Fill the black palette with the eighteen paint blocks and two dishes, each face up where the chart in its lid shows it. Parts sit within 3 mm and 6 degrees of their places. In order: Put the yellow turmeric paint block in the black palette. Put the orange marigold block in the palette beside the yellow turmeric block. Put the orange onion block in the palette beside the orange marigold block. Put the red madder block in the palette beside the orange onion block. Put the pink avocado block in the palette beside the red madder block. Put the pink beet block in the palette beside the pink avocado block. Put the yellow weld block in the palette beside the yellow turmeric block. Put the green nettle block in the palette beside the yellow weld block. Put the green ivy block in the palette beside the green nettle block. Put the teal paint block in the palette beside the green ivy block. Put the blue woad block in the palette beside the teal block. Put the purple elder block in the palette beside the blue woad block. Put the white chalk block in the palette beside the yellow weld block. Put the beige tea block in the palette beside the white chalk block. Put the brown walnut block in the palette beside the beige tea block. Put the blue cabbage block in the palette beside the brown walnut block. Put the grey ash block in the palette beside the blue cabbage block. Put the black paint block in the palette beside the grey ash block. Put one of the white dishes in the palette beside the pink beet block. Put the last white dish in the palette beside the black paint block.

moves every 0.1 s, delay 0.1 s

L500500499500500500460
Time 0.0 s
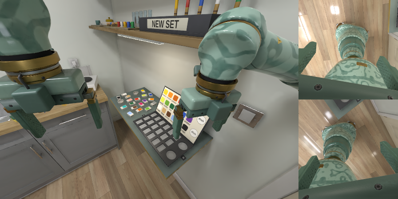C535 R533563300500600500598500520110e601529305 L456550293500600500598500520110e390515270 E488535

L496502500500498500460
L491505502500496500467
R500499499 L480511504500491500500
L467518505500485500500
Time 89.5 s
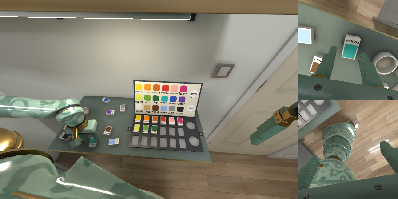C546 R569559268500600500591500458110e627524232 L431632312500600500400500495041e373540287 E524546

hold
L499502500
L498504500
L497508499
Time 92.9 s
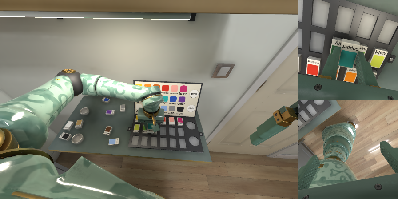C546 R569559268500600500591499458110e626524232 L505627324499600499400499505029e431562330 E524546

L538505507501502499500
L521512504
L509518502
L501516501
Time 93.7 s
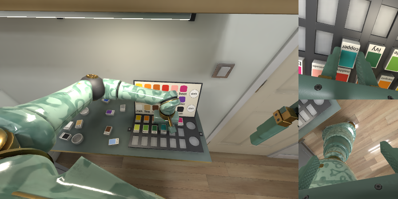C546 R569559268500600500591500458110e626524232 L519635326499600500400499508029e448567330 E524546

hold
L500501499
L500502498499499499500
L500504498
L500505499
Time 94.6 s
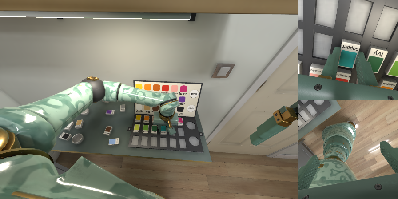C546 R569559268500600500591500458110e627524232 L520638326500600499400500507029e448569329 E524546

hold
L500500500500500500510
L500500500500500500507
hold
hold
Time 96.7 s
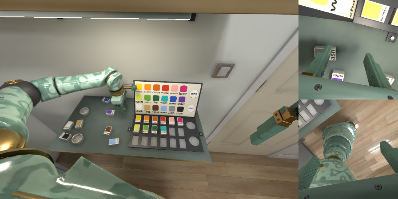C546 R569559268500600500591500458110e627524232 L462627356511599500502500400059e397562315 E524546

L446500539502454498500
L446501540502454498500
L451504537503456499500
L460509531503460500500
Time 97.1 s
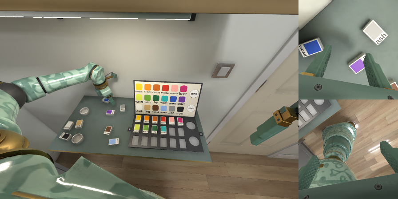C546 R569559268500600500591500458110e627524232 L440627373512599509564499423059e391560310 E524546

L473511522502470500500
L485509513502481500500
L494506506501491500500
hold
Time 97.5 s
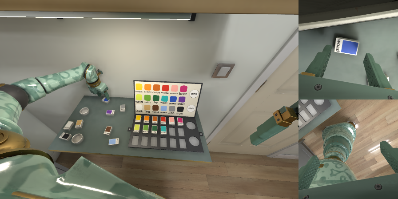C546 R569559268500600500591500458110e627524232 L427631383507599516591500460059e392562310 E524546

hold
hold
L500500500
hold
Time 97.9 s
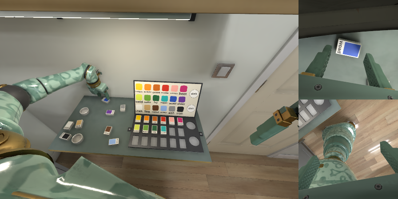C546 R569559268500600500591500458110e627524232 L426631384507598516592500462059e393562311 E524546

hold
L501507499
L501513498
L500516498
L500514499
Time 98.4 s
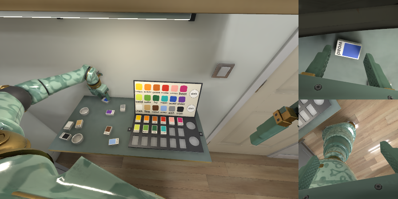C546 R569559268500600500591500458110e627524232 L427634384507598516592500462059e393564311 E524546

L500509500
L500504500
hold
hold
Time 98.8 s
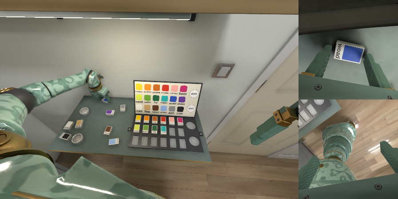C546 R569559268500600500591500458110e627524232 L427639384507598516592500462059e394566311 E524546

L500500499500500500460
L500500499500500500460
L500499500500500500460
L500499500500500500490
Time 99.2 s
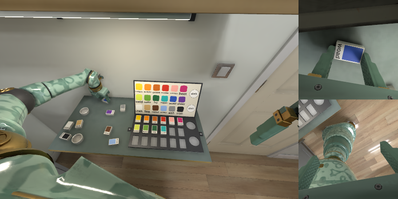C546 R569559268500600500591500458110e627524232 L427639384507598516592500462047e394566311 E524546

L500500500500500500490
L500500499500500500490
hold
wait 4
L500492500
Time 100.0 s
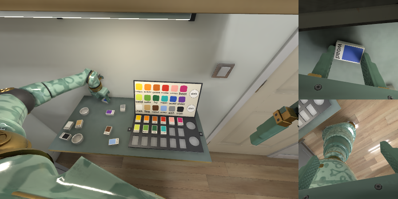C546 R569559268500600500591500458110e627524232 L427639384506598516592500462047e394566311 E524546

L500484500
L502476497500504500500
L506473493500511500500
L513478484500523500500
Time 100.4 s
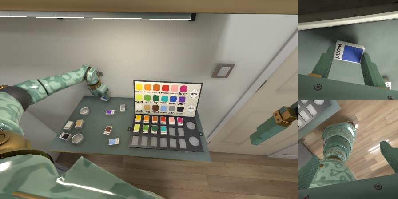C546 R569559268500600500591500458110e627524232 L427632383507598516591500458047e393563310 E524546

L521487475499536500500
L529494466499545500500
L534498461499548499500
L537500459499550499500
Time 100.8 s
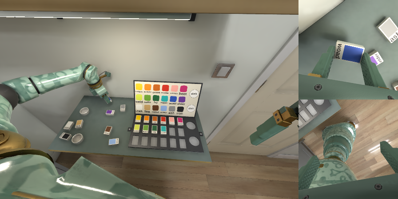C546 R569559268500600500591500458110e627524232 L437627371514598510556501417047e389559308 E524546

L538500459499551500500
L540500459499551500500
L540500461499551499500
L541500463499551499500e516506514
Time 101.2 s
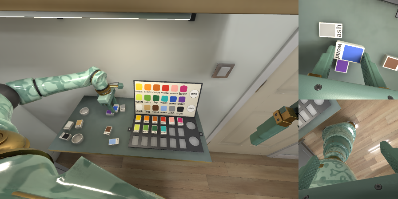C546 R569559268500600500591499458110e627524232 L453627354517599498485501401047e389559308 E524546

L542499465500551500500e521506518
L542499467500550500500e527507521
L543500468499550500500
L545499471499551499500
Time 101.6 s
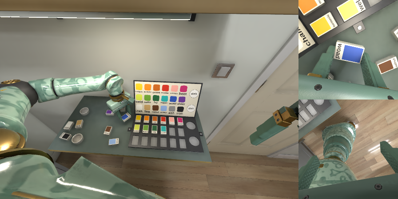C546 R569559268500600500591499458110e627524232 L470627340511599487422500438047e398562315 E524546

L545499474500551499500
L546500477500551500500
L547500481500550500500
L549499484500550499500
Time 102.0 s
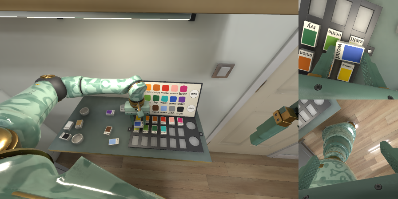C546 R569559268500600500591499458110e627524232 L490627329498598482400500508047e416564325 E524546

L549499487500550499500
L550499491500550499500
L550500495500550500500
L550500499500550500500
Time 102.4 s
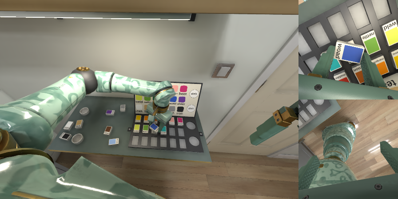C546 R569559268500600500591499458110e626524232 L511627324487598487432500573047e443561332 E524546

L549500502500550499500
L539501504500544499500
L529504504500536499500
L517511503500522499500
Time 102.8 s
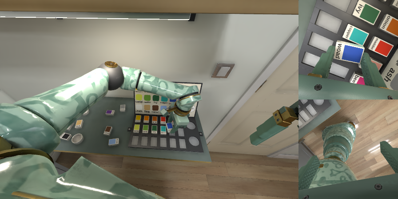C546 R569559268500600500591499458110e626524232 L529627325481598498493501600047e468555330 E524546

L507517501500510499500
L502516500
L500511500500501500500
L499505500
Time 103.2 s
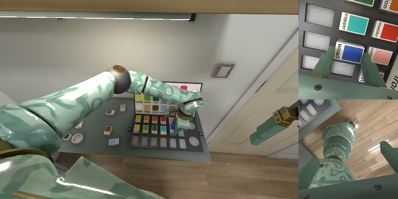C546 R569559268500600500591500458110e626524232 L533633325482598501508501600047e473557327 E524546

hold
hold
hold
L500501498500500499500
L500503498
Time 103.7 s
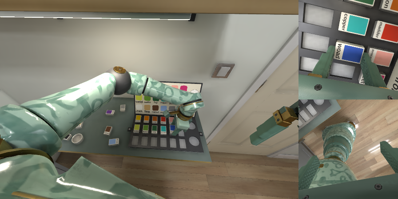C546 R569559268500600500591500458110e627524232 L533634325482598501508501600047e474558327 E524546

L500505498500500499500
L500506499
L500505500
L500504500
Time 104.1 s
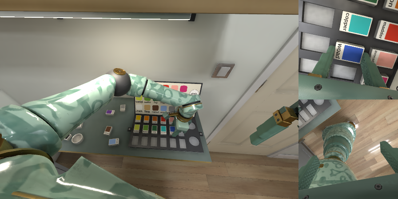C546 R569559268500600500591500458110e627524232 L533637325483599501508501600047e473559327 E524546

hold
hold
L500500499500500500510
L500500499500500500505
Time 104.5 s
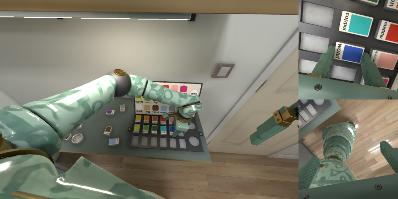C546 R569559268500600500591500458110e627524232 L533637325483599501508501600047e474560326 E524546

hold
hold
L499498500
L500493500
L499486501
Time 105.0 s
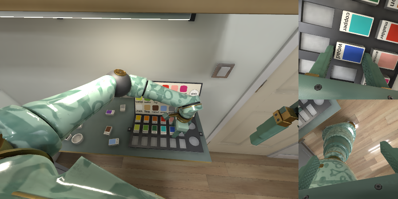C546 R569559268500600500591500458110e626524232 L533637325483599501508501600052e473560326 E524546

L492478503500500499500
L482475506500499499489
L467480511500499498500
L454489515500500497500e448494513
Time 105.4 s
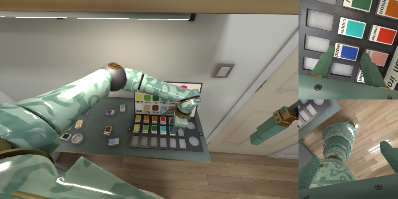C546 R569559268500600500591500458110e626524232 L529629326484599501508500600041e468554330 E524546

L444496519500500497500
L439499521499499498500
L436499522499499498500
L436500521500500497500
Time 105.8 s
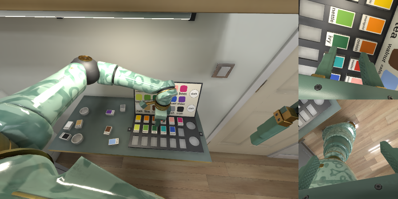C546 R569559268500600500591500458110e627524231 L507626334489599501507500600041e444551334 E524546

L435500522500500497500
L436500521499500498500
L436500521499499498500
L437500521500499497500
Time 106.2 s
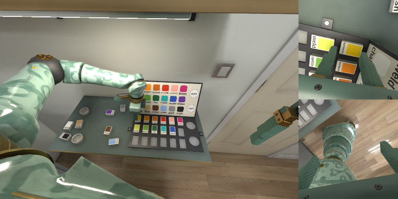C546 R569559268500600500591500458110e627524232 L480626344493600500507500600041e416549329 E524546

L436501522500500497500
L438502521500500498500
L448507518500499498500
L459511514500499498500
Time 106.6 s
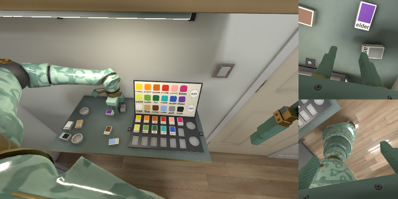C546 R569559268500600500591500458110e627524232 L453627353498600500506500600041e397547318 E524546

L474511509
L486508505
L495504501
L499501500
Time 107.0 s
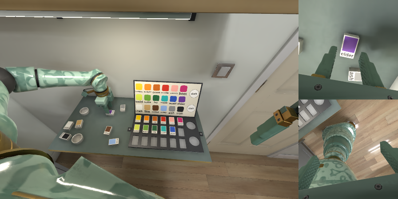C546 R569559268500600500591500458110e627524232 L441631358500600500506500600041e391547313 E524546

hold
hold
L501507500
L501513500
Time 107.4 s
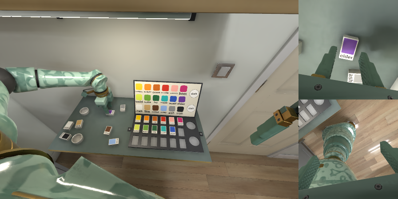C546 R569559268500600500591500458110e627524232 L441632358500600500506500600041e391547313 E524546

L501515499
L500513500
L500509499
L500504500
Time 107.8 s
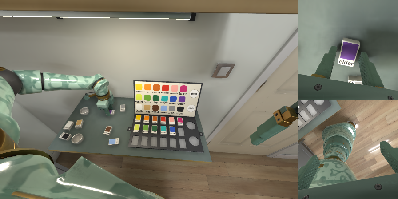C546 R569559268500600500591500458110e627524232 L441638358500600500505500600041e393550315 E524546

L500501500
hold
L500500499500500500460
hold
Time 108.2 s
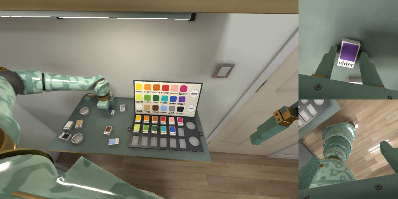C546 R569559268500600500591500458110e627524232 L441639358500600500506500600041e393550315 E524546

hold
hold
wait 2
L500492500
L500484500500501500500
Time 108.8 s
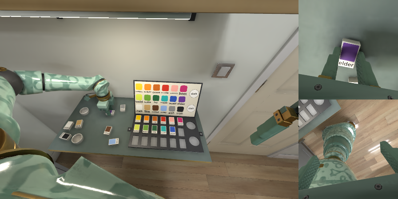C546 R569559268500600500591500458110e627524232 L441639358500600500506500600029e393550315 E524546

L504476499500503500500
L510473497500505500500
L521477493500511500500
L533486489500517500500
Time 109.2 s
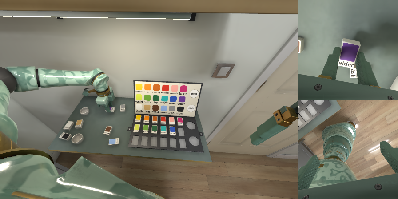C546 R569559268500600500591500458110e627524232 L444629357500600500511500599029e392547314 E524546

L546494485500521500500
L555498483499524499500e530499523
L559499482499525499500
L559499481500524499500
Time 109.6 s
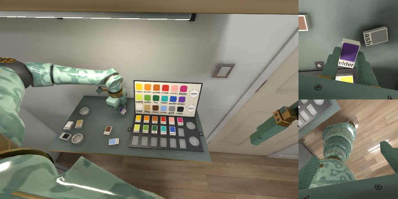C546 R569559268500600500591499458110e627525232 L464627351500600500542500591029e400547320 E524546

L558500480500524500500
L558500480500525499500
L558500482500524499500
L558499482500524499500
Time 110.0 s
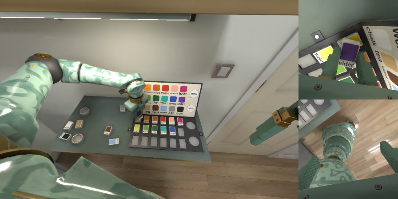C546 R569559268500600500591499458110e627524232 L488627342500600500572500570029e419548330 E524546

L558499481500524500500
L558499481500524499500
L558500481500524499500
L558499481500524499500
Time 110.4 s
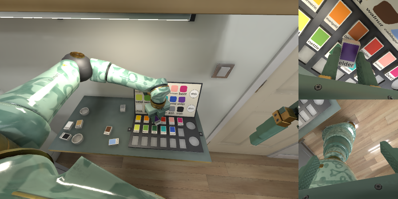C546 R569559268500600500591499458110e626524232 L513627334500600499592501540029e442549334 E524546

L556499482500524499500
L554500483500524499500
L543502486501521499500
L533505489501517500500
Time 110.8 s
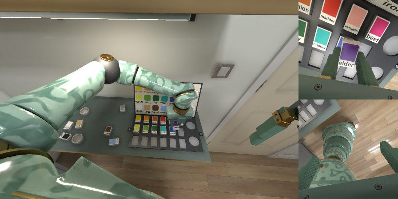C546 R569559268500600500591499458110e626524232 L537627326500600499600500506029e465549331 E524546

L518512494500510500500
L507517498500504499500
L501515500500501499500
L500511500
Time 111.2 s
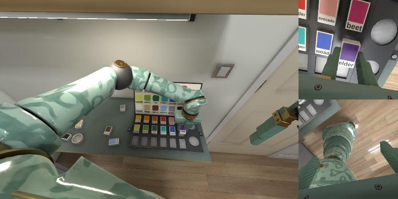C546 R569559268500600500591500458110e626524232 L544632324500600500600500493029e475552327 E524546

L500505500
hold
hold
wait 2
L499501499
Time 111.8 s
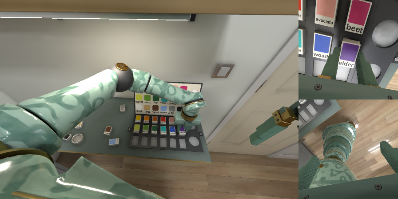C546 R569559268500600500591500458110e627525232 L544635324500600500600500493029e476554327 E524546

L499503498500501500500
L499505499
L500506499
L500505500
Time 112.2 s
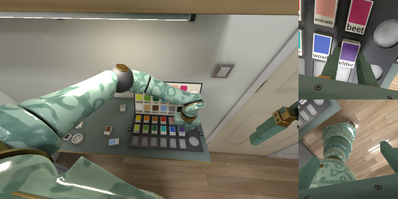C546 R569559268500600500591500458110e627525232 L543636324500600500600500492029e476555326 E524546

L500504500
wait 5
L499500499
hold
hold
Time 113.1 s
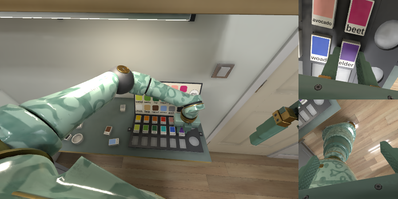C546 R569559268500600500591500458110e626525232 L543638324500600500600500492029e476556326 E524546

L499500499500500500510
L499500499500500500507
hold
hold
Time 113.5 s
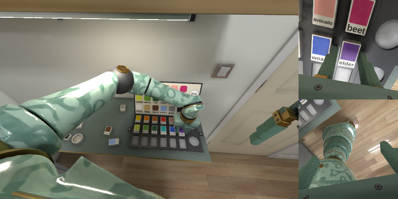C546 R569559268500600500591500458110e627525232 L543638324500600500600500492036e476556326 E524546

L500499500
L500493500
L498485500500499500500
L491477501500494500500
L482475501500487500505
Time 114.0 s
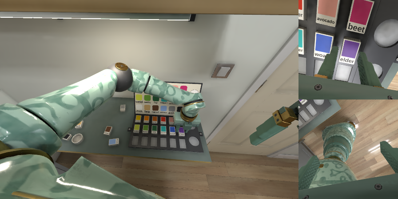C546 R569559268500600500591500458110e626525232 L543634324500600500600500494036e475554327 E524546

L466480502500477500500
L451489503500468500500
L440496504500464500500e440502511
L434499503499463500500
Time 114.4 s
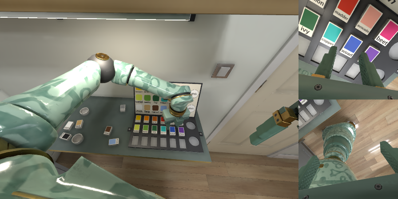C546 R569559268500600500591500458110e626525232 L527627325501600501595499530041e461549332 E524546

L432500503499463500500
L432499503500463501500
L430500503500462501500
L431500504499462501500
